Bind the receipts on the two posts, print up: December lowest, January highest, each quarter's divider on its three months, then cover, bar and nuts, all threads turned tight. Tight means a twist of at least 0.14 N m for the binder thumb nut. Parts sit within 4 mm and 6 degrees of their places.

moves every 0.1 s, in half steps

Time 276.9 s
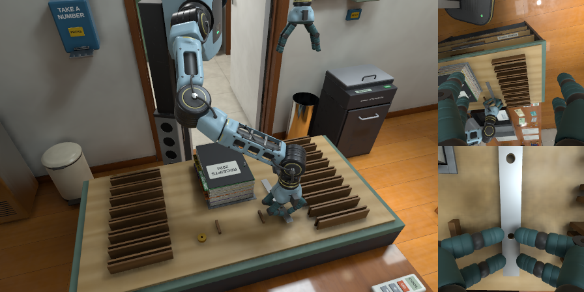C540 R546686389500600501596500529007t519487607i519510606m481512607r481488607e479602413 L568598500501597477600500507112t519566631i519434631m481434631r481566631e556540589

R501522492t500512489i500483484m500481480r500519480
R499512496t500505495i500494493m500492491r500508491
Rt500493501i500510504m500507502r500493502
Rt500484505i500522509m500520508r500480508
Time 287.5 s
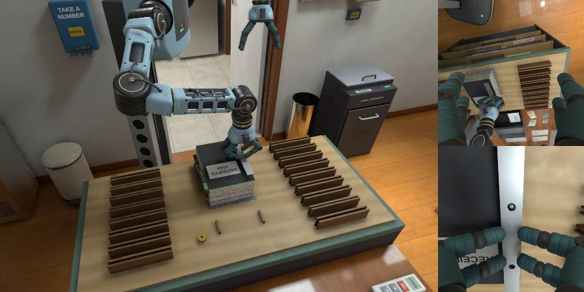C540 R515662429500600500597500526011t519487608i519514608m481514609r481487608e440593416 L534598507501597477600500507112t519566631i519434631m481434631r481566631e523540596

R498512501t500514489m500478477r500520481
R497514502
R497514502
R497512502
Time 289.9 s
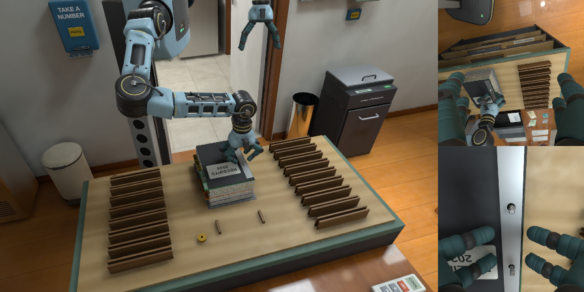C540 R515666429500600500597500526032t519475609i519524609m481524609r481476609e441595416 L534598507501597477600500507112t519566631i519434631m481434631r481566631e523540596

R476446488
R449432470496500501500
R422432450
R406442437497502500500e490250497
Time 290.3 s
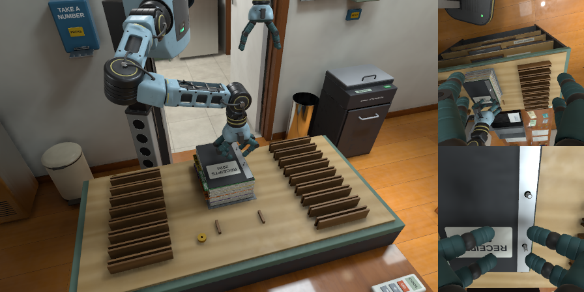C540 R508657424500600498597500526032t519475609i519524609m481524609r481476609e437577412 L534598507501597477600500507112t519566631i519434631m481434631r481566631e523540596

R399456422500506500500
R399470408500510497500
R403486393500510497500
R410502385500510497500
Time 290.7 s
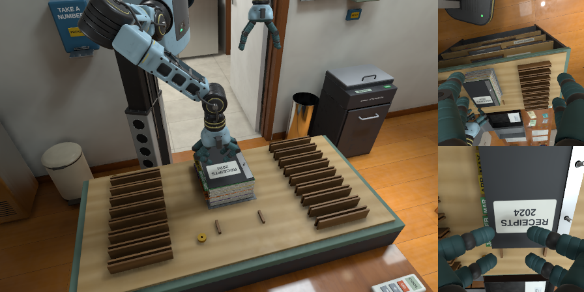C540 R494652413501600498597499523032t519475609i519524609m481524609r481476609e434546417 L534598507501597477600500507112t519566631i519434631m481434631r481566631e523540596

R422518381500510497500
R433534380502510499500
R448546380502510499500
R463558381500508500500
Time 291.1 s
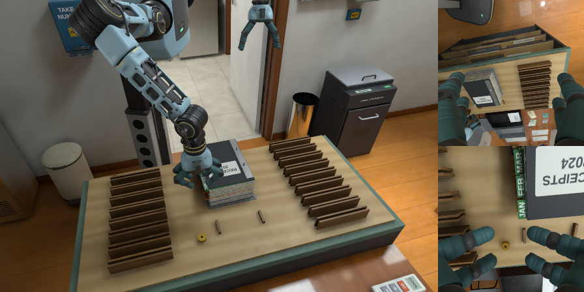C540 R481656390503600500599497517032t519475609i519524609m481524609r481476609e431548416 L534598507501597477600500507112t519566631i519434631m481434631r481566631e523540596

R480570384500508500500
R495580387500508503500
R510584397498508504500
R521584409497510507500
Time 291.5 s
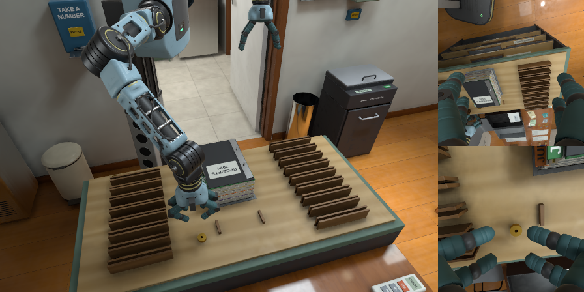C540 R480668370502600501599497513032t519475609i519524609m481524609r481476609e434567412 L534598507501597477600500507112t519566631i519434631m481434631r481566631e523540596

R520578436
R513568466498508504500
R506550491
R501528502497502502500
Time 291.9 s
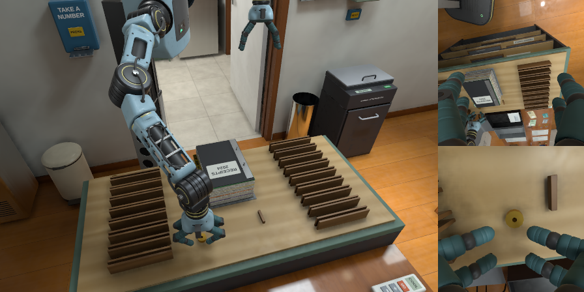C540 R483680362500600501600500509032t519475609i519524609m481524609r481476609e441587414 L534598507501597477600500507112t519566631i519434631m481434631r481566631e523540596

hold
hold
hold
hold
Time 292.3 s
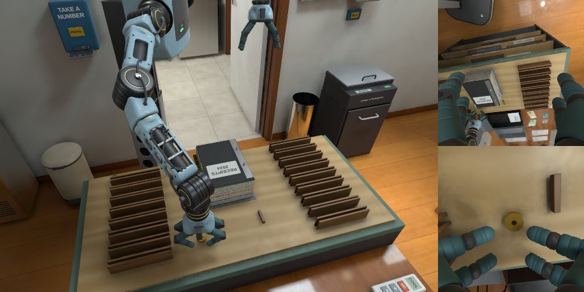C540 R483682362499600500600501509032t519475609i519524609m481524609r481476609e442589415 L534598507501597477600500507112t519566631i519434631m481434631r481566631e523540596

hold
hold
R500496503
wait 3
R501512504
R502526506
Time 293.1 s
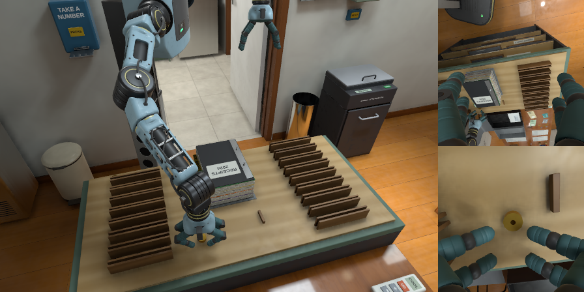C540 R483682361499600500600501509032t519475609i519524609m481524609r481476609e442589415 L534598507501597477600500507112t519566631i519434631m481434631r481566631e523540596

R502538506
R501536504
R500528503
R500518503t500506500i500494500m500495500r500506500
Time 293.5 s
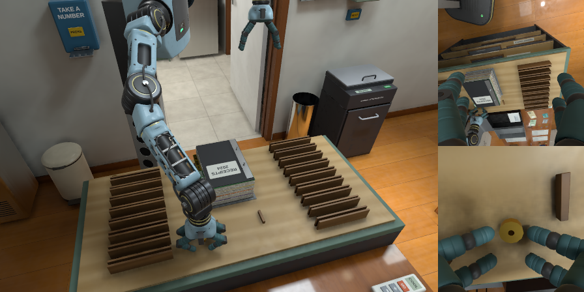C540 R484688362500600500600500509032t519475609i519524609m481524609r481476609e446595417 L534598507501597477600500507112t519566631i519434631m481434631r481566631e523540596

Rt500505499i500496499m500496499r500504499
Rt500508496i500488494m500488494r500512494
Rt500505500i500495500m500495500r500505500
Rt500500501i500501501m500496501r500504501
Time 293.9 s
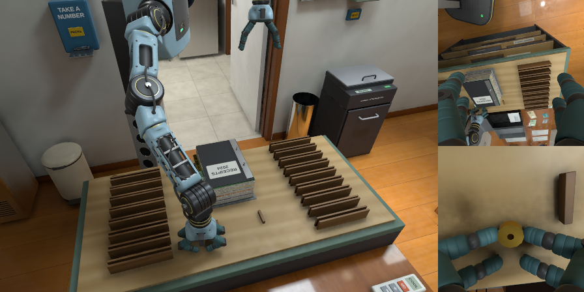C540 R484690362499600500600501509021t519481608i519519608m481516607r481484606e447596417 L534598507501597477600500507112t519566631i519434631m481434631r481566631e523540596

Rt500499501m500497503r500502503
Rt500504497i500493496m500495497r500505497
Rt500511492i500483488m500486489r500514489
Rt500516487i500476480m500481481r500519481
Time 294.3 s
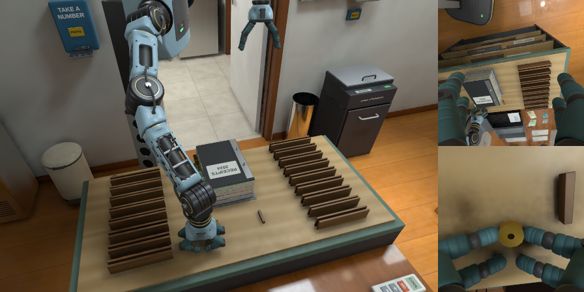C540 R484690362499600500600501509020t519482608i519518608m481511606r481489606e447596417 L534598507501597477600500507112t519566631i519434631m481434631r481566631e523540596

Ri500477480m500484485r500516485
Rt500516489i500477481m500489493r500511493
Rm500490495r500510495
R498494504
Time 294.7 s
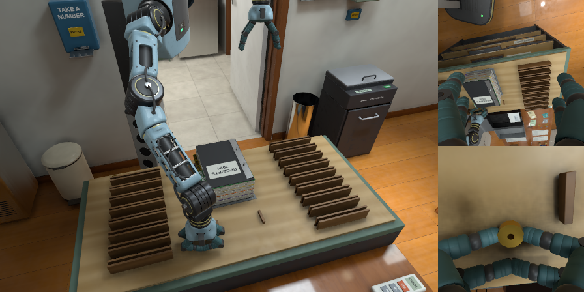C540 R484690362499600500600501509017t519483607i519517608m481505601r481495601e447596417 L534598507501597477600500507112t519566631i519434631m481434631r481566631e523540596

R498484504t500515490i500478481m500490492
R498470504t500513491i500478481m500491492r500509492
R501452509500492500500t500512492i500479483m500492493r500508493
R507438517502478499500t500512493i500480484m500493494r500507494
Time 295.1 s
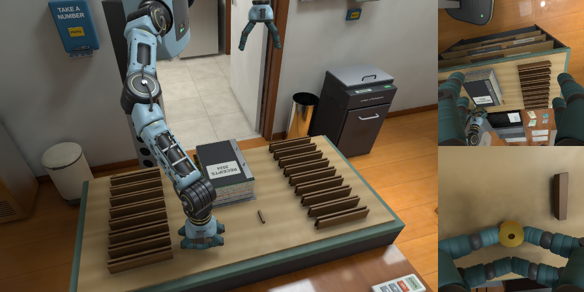C540 R484686362499600500600501510017t519484607i519517608m481505603r481495603e444593416 L534598507501597477600500507112t519566631i519434631m481434631r481566631e523540596

R519420533502454499500t500511494i500481485r500506495
R532406551502430499500m500494495
R544402572500406500500i500482486
R553406587501390502500m500495496r500505496
